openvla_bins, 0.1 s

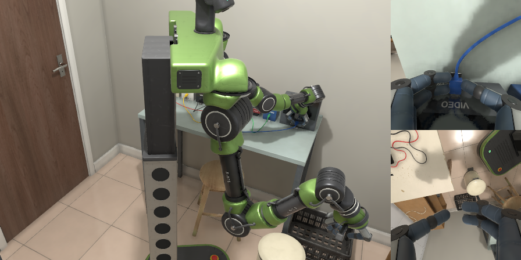R 453 319 1022, 16 67 73, -83 -32 47, 18, tips 0 -18 130, 12 17 131, -12 17 131. L 570 -31 1893, 5 78 63, -87 -27 41, 15, tips 0 16 130, 12 -16 129, -12 -16 131. Base. Camera 1003, 2 -85 -53

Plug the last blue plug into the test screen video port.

128 128 128 128 128 128 36 128 128 128 128 128 128 128 128 128 128 128 128 128 128 128 0 128 128 128 128 128 128 128 128 128 128 128 128
